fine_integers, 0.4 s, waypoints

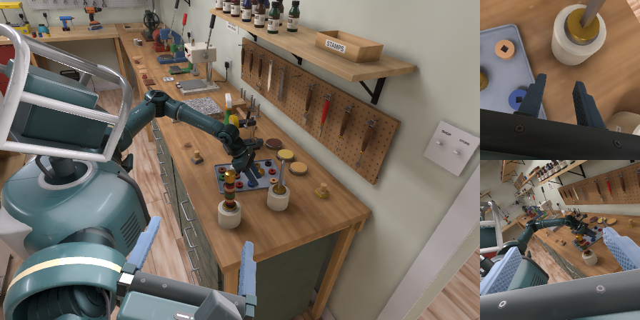R 259 -299 488, 34 94 -7, 90 -35 -26, 110. L 544 248 87, 46 -30 -84, -55 -84 0, 37. Base. Camera 235 -525 778, 24 77 -59, 96 -27 3
25872,-29859,48834,-15967,-8264,-12334,11000,54387,24757,8735,27464,-8152,8146,3695,0,0,0

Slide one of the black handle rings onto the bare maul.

25863,-29852,48844,-15968,-8265,-12336,11000,46215,31410,6485,29814,-1260,8930,3695,-14,17,1
